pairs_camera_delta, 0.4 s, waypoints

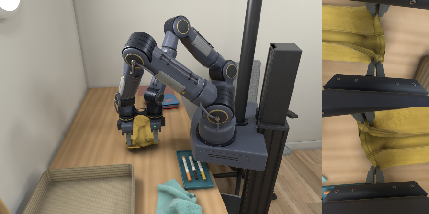R -23 153 1129, 3 90 44, -8 -44 89, 5. L -148 164 1115, 2 90 44, 9 44 -90, 4. Base. Camera 1473, -2 -90 -44

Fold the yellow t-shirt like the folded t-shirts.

R: position x=-2 y=-10 z=+1 rotation rx=+0.0 ry=-0.1 rz=+0.0 grip=-5 | L: position x=-2 y=-11 z=+2 grip=-4 | base forward=+0 left=+0 turn_left=+0.0
